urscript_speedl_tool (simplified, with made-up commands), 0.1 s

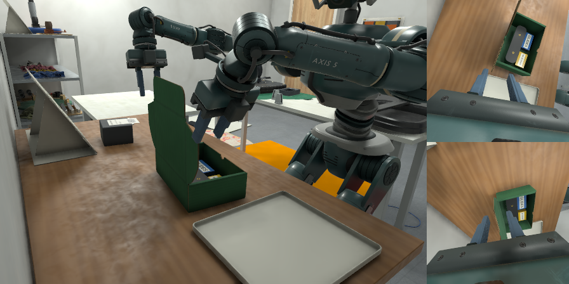R -184 159 865, 12 97 -23, 89 0 46, 37. L -4 178 542, -31 85 42, 79 -2 61, 42. Base. Camera 399, 1 34 94, 100 -3 0

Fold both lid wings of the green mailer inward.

right: speedl(in_tool([0.000, 0.000, 0.000, 0.00, 0.00, 0.00]), a=5)
right: rq_move(169)
left: speedl(in_tool([-0.028, -0.074, -0.013, -0.28, 0.45, 0.40]), a=5)
left: rq_move(166)
set_base([0.000, 0.000, 0.00])
